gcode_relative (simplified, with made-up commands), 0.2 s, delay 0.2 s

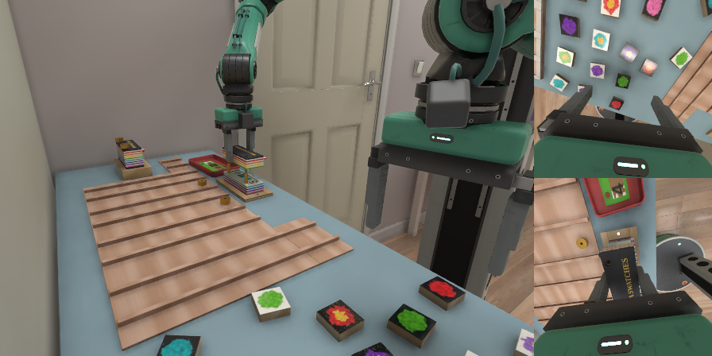R 317 -443 83, 1 0 -100, -98 21 -1, 48. L 496 66 138, 0 0 -100, 0 -100 0, 110. Base. Camera 816 143 304, -67 -66 -34, -70 71 0

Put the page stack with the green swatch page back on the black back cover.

T1 G91 G1 X0.4 Y0.4 Z-4.4 A0.0 B0.0 C0.0 S44.4
